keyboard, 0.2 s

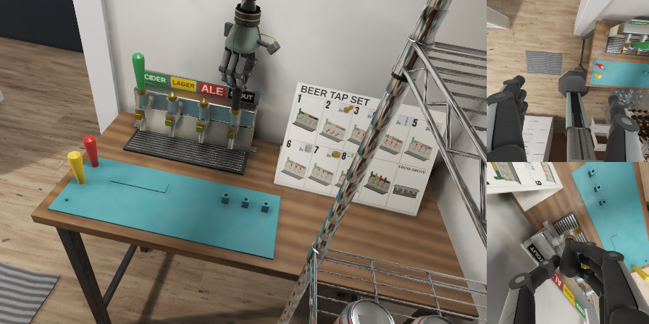R 40 397 769, 1 100 -1, -57 0 -82, 25, tips 0 -19 144, 23 13 145, 0 24 147, -23 14 145. L -573 128 760, 0 100 0, 98 0 -18, 126, tips 0 76 145, 23 -74 147, 0 -74 147, -23 -74 147. Base. Camera 671, 8 66 75, 99 -12 0

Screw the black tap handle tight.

R> d2 s1 e22 x15
